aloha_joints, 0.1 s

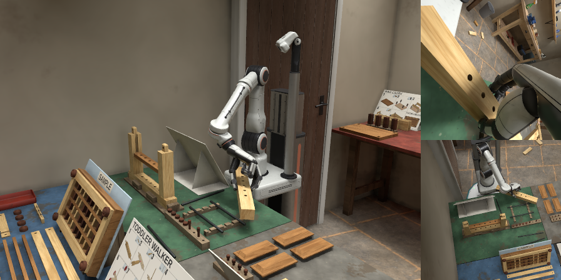R joints -21 -8 135 -112 -76 41, 332 271 873, 30 34 -89, -84 55 -7, 49, tips 22 31 177, 34 101 178, 9 101 178, -14 61 80, -31 60 72. Torso joints 392. Base. Camera 1351 1583 1595, -52 -81 -29, -84 54 0
[-0.375, -0.144, 2.355, -1.949, -1.331, 0.713, 0.36, 0.022, 0.031, 0.177, 0.034, 0.101, 0.178, 0.009, 0.101, 0.178, -0.014, 0.061, 0.080, -0.031, 0.060, 0.072, 0.392, 0.000, 0.000, 0.000]

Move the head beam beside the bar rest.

[-0.410, -0.086, 2.312, -1.963, -1.433, 0.678, 0.25, 0.024, 0.073, 0.164, 0.031, 0.078, 0.172, 0.009, 0.081, 0.172, -0.014, 0.061, 0.079, -0.031, 0.060, 0.072, 0.392, 0.000, 0.000, 0.000]
